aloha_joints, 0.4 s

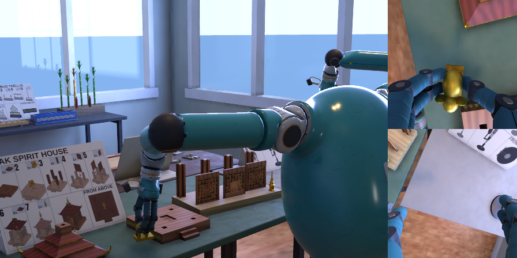R joints 71 111 -41 125 -84 84 -81, 392 -412 327, 35 -16 -92, 45 -84 31, 126, tips 0 -75 146, 12 74 147, -12 74 147. L joints 22 96 -29 118 -105 76 27, 338 478 82, 3 21 -98, 99 -17 -1, 18, tips 0 19 145, 12 -16 146, -12 -17 147. Torso joints 472. Camera -867 1232 638, 77 -61 -18, -62 -78 -1
[0.390, 1.674, -0.509, 2.067, -1.835, 1.333, 0.472, 0.15, 0.000, 0.019, 0.145, 0.012, -0.016, 0.146, -0.012, -0.017, 0.147, 1.232, 1.939, -0.718, 2.183, -1.463, 1.462, -1.413, 1.00, 0.000, -0.075, 0.146, 0.012, 0.074, 0.147, -0.012, 0.074, 0.147, 0.472]

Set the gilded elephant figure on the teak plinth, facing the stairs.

[0.421, 1.673, -0.498, 2.058, -1.823, 1.348, 0.418, 0.03, 0.000, 0.003, 0.138, 0.012, -0.005, 0.142, -0.012, -0.004, 0.142, 1.232, 1.939, -0.719, 2.182, -1.463, 1.462, -1.414, 1.00, 0.000, -0.075, 0.146, 0.012, 0.074, 0.147, -0.012, 0.074, 0.147, 0.472]
